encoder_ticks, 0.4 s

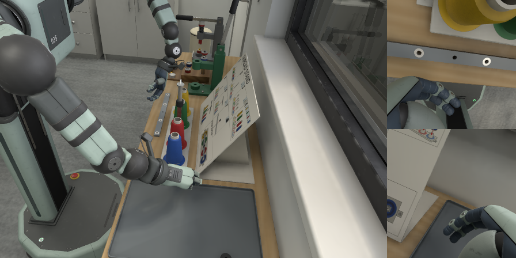R joints 109 44 8 95 -26 10 -29, 542 -276 840, 11 50 -86, 99 -10 7, 39, tips 12 14 104, 20 65 105, 5 65 105, -8 34 55. L joints 104 37 32 99 23 -40 37, 367 136 849, -51 -82 -24, -4 -26 96, 33, tips 13 -17 104, 20 -62 105, 5 -63 105, -8 -34 56. Torso joints 755. Base. Camera 559 -787 1430, -1 78 -62, 100 6 7
3283,2549,2144,3130,1756,2158,1718,39,12,14,104,20,65,105,5,65,105,-8,34,55,3234,2464,2412,3176,2306,1589,2470,33,13,-17,104,20,-62,105,5,-63,105,-8,-34,56,755,0,0,2048

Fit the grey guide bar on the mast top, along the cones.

3283,2549,2144,3131,1756,2159,1718,38,12,13,104,20,65,106,5,65,105,-9,34,55,3258,2394,2479,3182,2481,1583,2902,34,13,-16,104,20,-63,105,5,-63,105,-8,-34,56,755,0,0,2048
